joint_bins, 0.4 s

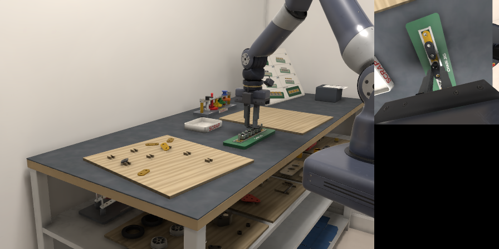R joints 4 47 85 0 48 67, 536 -33 58, 0 0 -100, -95 -33 0, 19. Torso joints 501. Base. Camera -371 875 381, 79 -56 -25, -57 -82 1

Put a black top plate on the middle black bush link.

130 132 128 131 125 122 1 128 128 128 128
